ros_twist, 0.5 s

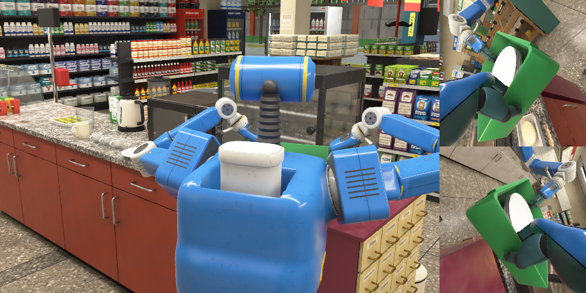R 499 -143 220, 34 0 -94, 0 100 0, 0, tips 16 39 124, 22 53 125, 5 53 125. L 498 150 220, 34 1 -94, -1 100 0, 0, tips 15 -40 124, 21 -53 126, 4 -54 126. Base. Camera -1019 -257 700, 91 33 -27, 34 -94 0

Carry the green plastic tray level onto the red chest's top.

right_twist: {linear: {x: 0.000, y: -0.001, z: 0.000}, angular: {x: 0.00, y: 0.00, z: 0.00}}
right_gripper: {position: 0.000}
right_thumb: {thumb_x: 0.000, thumb_y: 0.000, thumb_z: 0.000}
right_index: {index_x: 0.000, index_y: 0.000, index_z: 0.000}
right_middle: {middle_x: 0.000, middle_y: 0.000, middle_z: 0.000}
left_twist: {linear: {x: 0.000, y: 0.000, z: 0.000}, angular: {x: 0.00, y: 0.00, z: 0.00}}
left_gripper: {position: 0.000}
left_thumb: {thumb_x: 0.000, thumb_y: 0.000, thumb_z: 0.000}
left_index: {index_x: 0.000, index_y: 0.000, index_z: 0.000}
left_middle: {middle_x: 0.000, middle_y: 0.000, middle_z: 0.000}
cmd_vel: {linear: {x: 0.033, y: -0.300}, angular: {z: 0.331}}
